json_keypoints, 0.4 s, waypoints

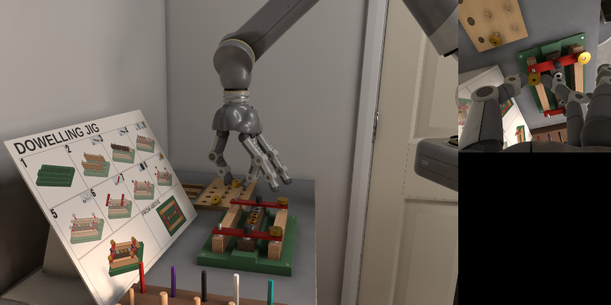R 546 -180 978, -3 2 -100, -74 68 3, 22, tips 0 -24 175, 30 113 166, 0 21 178, -30 112 167. Base. Camera 743 673 1243, -20 -95 -23, -98 20 2
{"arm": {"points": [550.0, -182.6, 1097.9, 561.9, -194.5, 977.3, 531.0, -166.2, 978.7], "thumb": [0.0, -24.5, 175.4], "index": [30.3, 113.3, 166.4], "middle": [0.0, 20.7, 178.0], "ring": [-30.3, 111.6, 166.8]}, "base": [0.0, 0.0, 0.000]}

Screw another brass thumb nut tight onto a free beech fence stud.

{"arm": {"points": [550.4, -181.8, 1074.2, 556.9, -189.8, 953.9, 536.8, -171.3, 954.7], "thumb": [0.0, -22.3, 174.7], "index": [30.3, 113.7, 166.1], "middle": [0.0, 17.8, 176.1], "ring": [-30.3, 111.7, 166.8]}}
